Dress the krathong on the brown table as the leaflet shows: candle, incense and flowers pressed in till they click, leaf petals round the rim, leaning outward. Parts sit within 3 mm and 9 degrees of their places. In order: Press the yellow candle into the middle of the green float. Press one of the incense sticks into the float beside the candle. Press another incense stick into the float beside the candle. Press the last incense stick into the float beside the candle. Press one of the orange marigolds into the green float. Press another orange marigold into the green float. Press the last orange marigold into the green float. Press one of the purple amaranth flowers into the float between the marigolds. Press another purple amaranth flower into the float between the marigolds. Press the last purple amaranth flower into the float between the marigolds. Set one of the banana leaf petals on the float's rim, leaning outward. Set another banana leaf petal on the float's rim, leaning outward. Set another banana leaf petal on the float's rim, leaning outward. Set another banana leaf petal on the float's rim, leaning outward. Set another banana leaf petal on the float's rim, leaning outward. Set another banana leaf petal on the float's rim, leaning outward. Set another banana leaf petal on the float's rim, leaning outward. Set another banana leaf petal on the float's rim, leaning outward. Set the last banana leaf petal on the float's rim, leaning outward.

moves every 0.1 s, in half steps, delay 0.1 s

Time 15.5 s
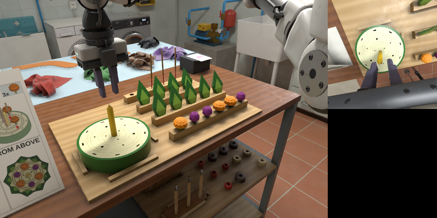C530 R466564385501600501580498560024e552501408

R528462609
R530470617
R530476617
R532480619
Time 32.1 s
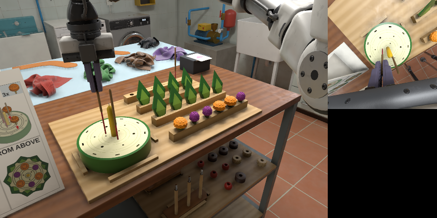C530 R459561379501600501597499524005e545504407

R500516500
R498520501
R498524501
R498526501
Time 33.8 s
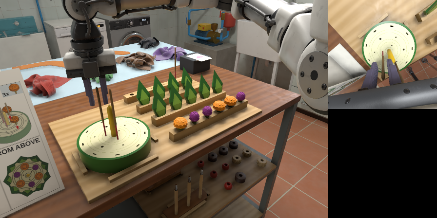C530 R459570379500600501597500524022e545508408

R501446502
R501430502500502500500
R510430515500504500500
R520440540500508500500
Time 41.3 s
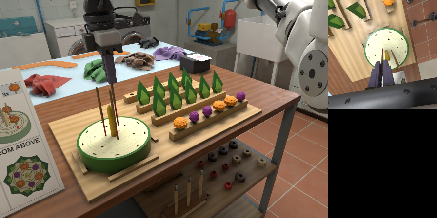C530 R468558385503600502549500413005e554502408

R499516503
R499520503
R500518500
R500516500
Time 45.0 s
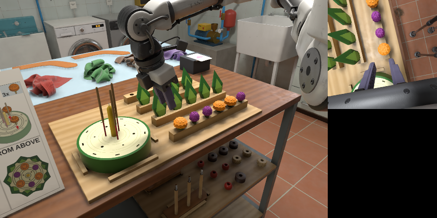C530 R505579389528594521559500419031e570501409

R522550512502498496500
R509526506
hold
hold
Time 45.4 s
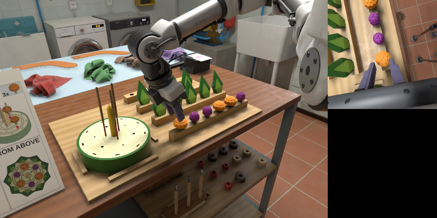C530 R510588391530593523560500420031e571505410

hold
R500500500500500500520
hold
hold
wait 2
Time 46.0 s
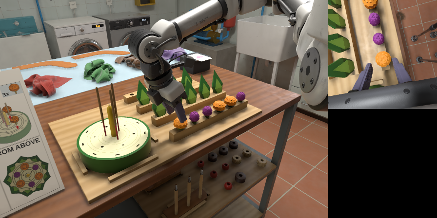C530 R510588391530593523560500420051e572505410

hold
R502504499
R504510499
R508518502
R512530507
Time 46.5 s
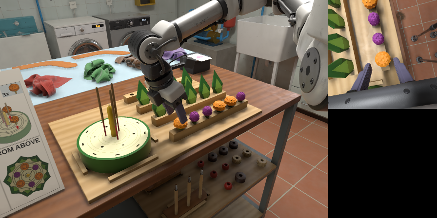C530 R510588391530593523560500420051e572505410

R513534508
R510532508
R509522506
R505514504
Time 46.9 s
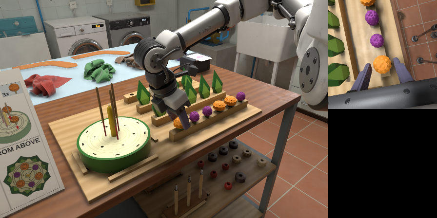C530 R512595392530593523560500420051e573508410

R502508503
hold
hold
hold
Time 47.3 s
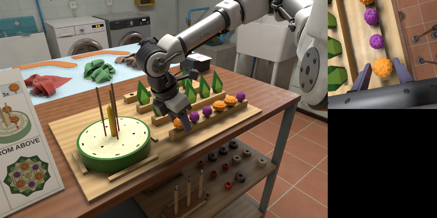C530 R513597393530593523560500420051e574509411

R500500500500500500460
R500500500500500500460
R500500500500500500460
R500500500500500500460
R500500500500500500490
R500500500500500500490
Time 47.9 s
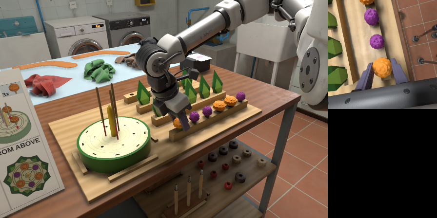C530 R513597393530593523560500420039e574509411

R500488500500500500490
R501464497e509488496
R494440492
R483426482
R464426461502500499500
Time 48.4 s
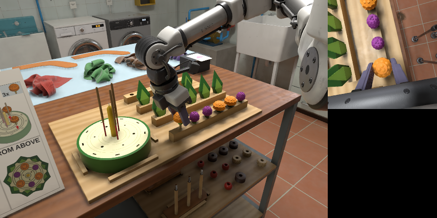C530 R513590392530593523559500420039e575507410

R444434434503500501500
R427448417
R415460410501500502500
R404470415
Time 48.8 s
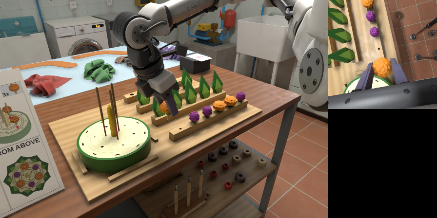C530 R502576380530592524560502420039e562500408

R394478424501498502500
R385492447
R378506476501500502500
R387522501501500502500
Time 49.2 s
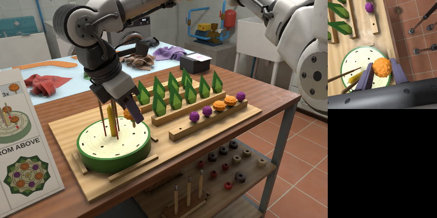C530 R481572365529592526560503420039e535499403

R411540521
R443552526
R476554518
R496542508
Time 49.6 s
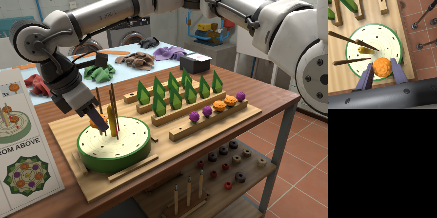C530 R462579367529592526560503420039e520505398

R501520502501500502500
hold
hold
hold
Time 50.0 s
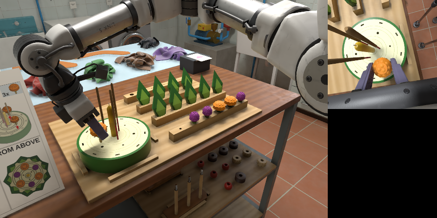C530 R461584368528592527560504420039e519508398

R499508503497500499500
R499516503494500499500
R499520503
R499520503
R501518502
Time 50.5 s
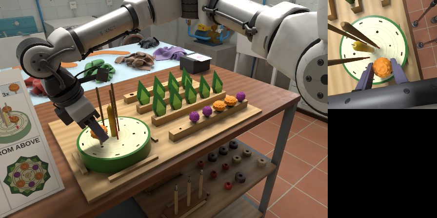C530 R461587368529593524560502420039e519510399

R500520500
R500522500
R498522501
R498518501
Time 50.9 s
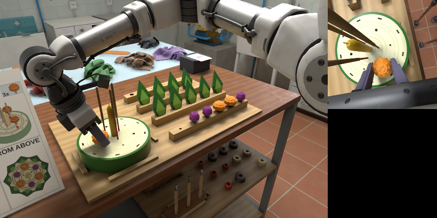C530 R461591368529593524560502420039e519512399

R498514501
hold
hold
R499508503500500500514
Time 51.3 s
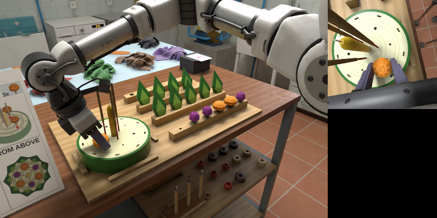C530 R461593368529592524560502420039e518513399

R499508503501500502513
hold
hold
R500506500500500500500
hold
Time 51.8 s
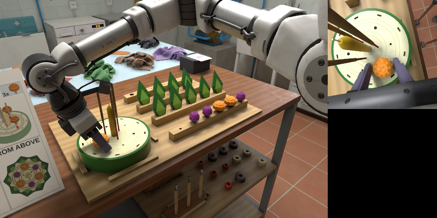C530 R461594368529593524560502420052e518513399

R498486497
R490468492
R490448485
R502438477500502500500
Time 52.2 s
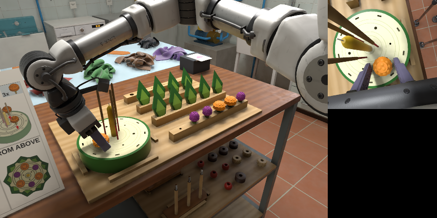C530 R460591368529593525560502420052e518512398

R532438476500506500500
R571444481499510498500
R603452496499510498500
R617464516499510498500e602472537
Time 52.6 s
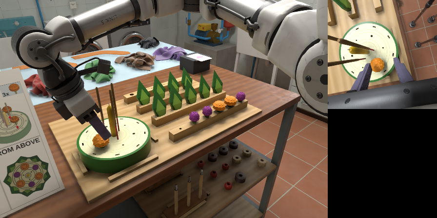C530 R466579363530593523557502418052e522504399

R619474533499510498500
R617480549499510498500
R612484562499510498500
R608490572499510498500
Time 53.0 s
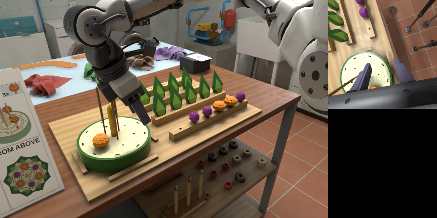C530 R490572369531593521551502414052e546499406

R602494581499510498500
R597498587499510498500
R595502591501510497500
R591508593501508497500
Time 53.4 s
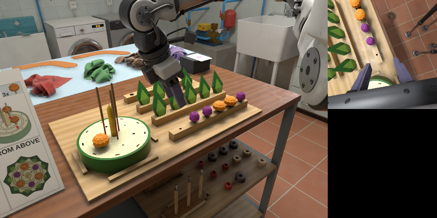C530 R511571385533593517545501411052e575497407

R587516593499508498500
R584526593499508498500
R580540586502506499500
R571556573502506499500
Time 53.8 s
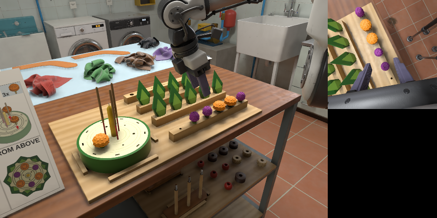C530 R530574404535593514540500408052e597500402

R555560552
R536556529
R518538512
R507518503
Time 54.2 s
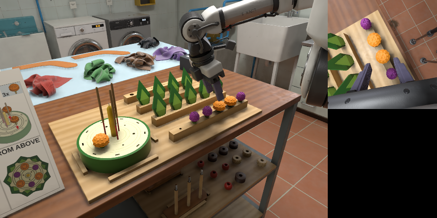C530 R541585415536592514537500407052e607505399

hold
hold
hold
R502508499
R503516498
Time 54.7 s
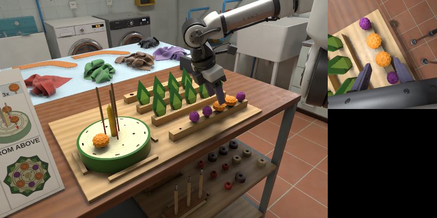C530 R542587416535592514537500407052e608506399

R510526501e510520501
R512534504
R512534504
R511528505
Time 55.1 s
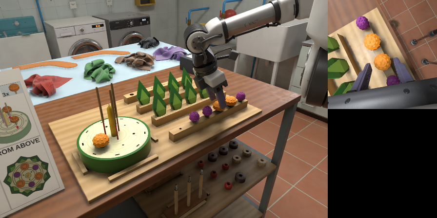C530 R544592416535592514537500407052e609510399

R507518503
R504512502
R503506501
hold
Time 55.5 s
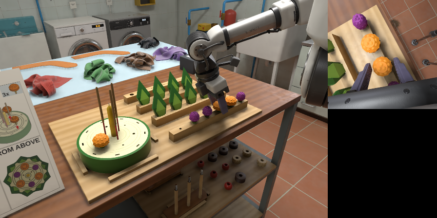C530 R546597416535592514537500407052e610512399

hold
hold
R500500500500502500460
R500500500500502500460
R500500500500500500460
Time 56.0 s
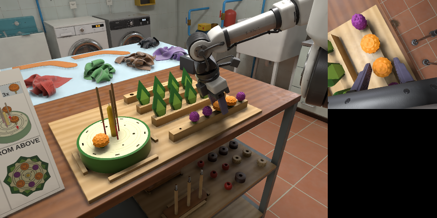C530 R546597416535592514537500407052e610512399

hold
hold
hold
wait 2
R500500500500500500460
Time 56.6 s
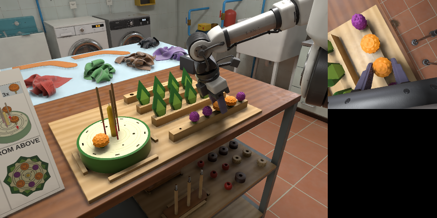C530 R546597416535592514537500407039e610512399

hold
R500488500
R500468500
R494448499
R483434500500502500500
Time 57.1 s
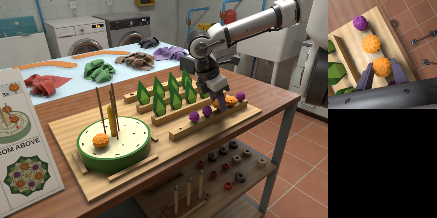C530 R546594416535593514537500407039e610510398

R457430497500504500500
R426434497500506500500
R400444495500508500500
R389456493500510500500
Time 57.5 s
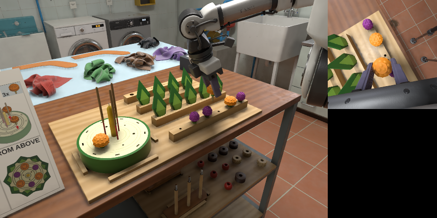C530 R537580416536593513534500406039e604503400

R385466491500512500500
R382476486501512502500
R380484482501514502500
R382488478502514499500e381514517
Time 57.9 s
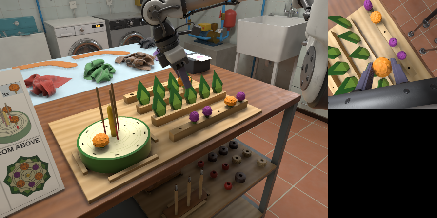C530 R514573414537592511526501404039e581502407

R381494474502514499500
R382500468501514502500
R385502462501514502500
R389506454501514502500
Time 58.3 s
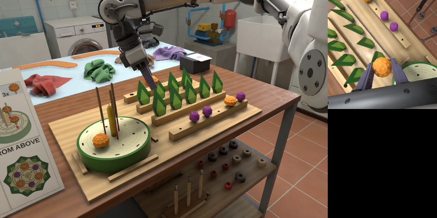C530 R489571409538592507516501401039e556504409

R394514446503516501500e389494471
R399522440503516501500e394494465
R417528440501512502500
R441538448501510502500
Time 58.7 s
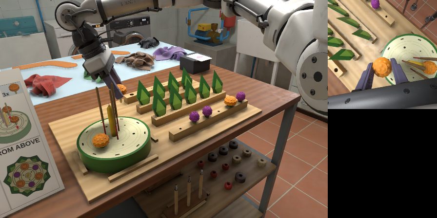C530 R467574398539592504505503400039e533505404

R468542466501508502500
R487542485
R498534497
R500518500
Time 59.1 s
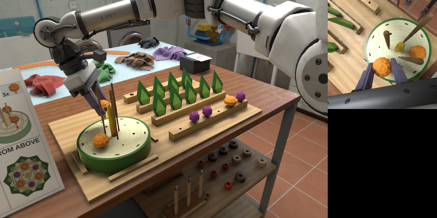C530 R459582391539592503499503400039e524510401

hold
hold
hold
R500506500497500499500
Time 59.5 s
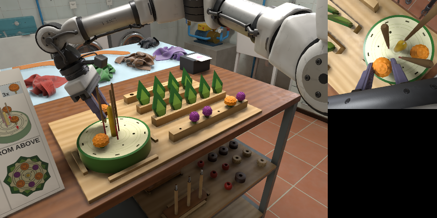C530 R459584391538592503500503400039e524511402

R500514500494500499500
R500518500
R500518500
R500518500
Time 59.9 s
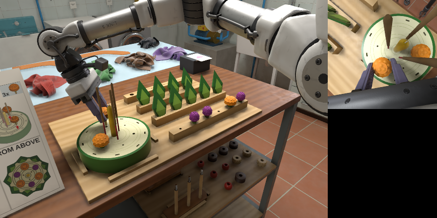C530 R458587390539592501500501400039e523513402

R500520500
R498522501
R498522501
R500518500
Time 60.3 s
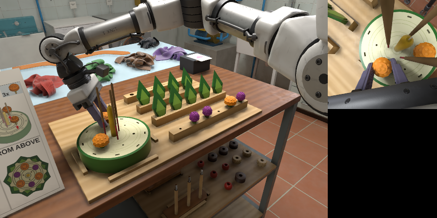C530 R458591390539592501500501400039e523515402

R500512500
R500508500
hold
hold
R500506500500500500514
